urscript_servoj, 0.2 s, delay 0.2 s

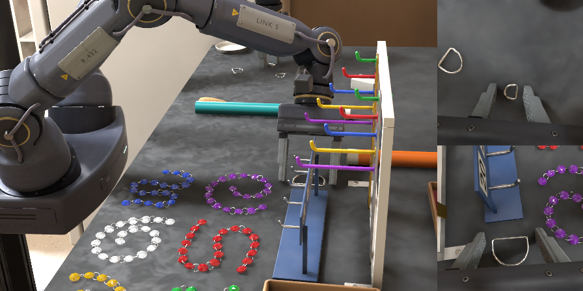R joints -12 54 -2 66 -48 83 -54, 581 -236 866, -7 -53 -85, -99 14 0, 74. L joints 15 29 -5 84 -19 61 -49, 490 397 862, 0 0 -100, 61 79 0, 39. Torso joints 424. Camera 563 -1212 1395, -12 89 -43, 99 11 -5
servoj([-0.2135, 0.9349, -0.0396, 1.1461, -0.8377, 1.4433, -0.9508]) # right
rq_move(84) # right
servoj([0.2654, 0.5111, -0.0889, 1.4672, -0.3267, 1.0648, -0.8489]) # left
rq_move(165) # left
set_torso([0.424])

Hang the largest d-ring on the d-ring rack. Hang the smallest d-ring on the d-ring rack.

servoj([-0.2137, 0.9359, -0.0402, 1.1464, -0.8376, 1.4433, -0.9506]) # right
rq_move(139) # right
servoj([0.2658, 0.5130, -0.0868, 1.4634, -0.3270, 1.0683, -0.8566]) # left
rq_move(223) # left
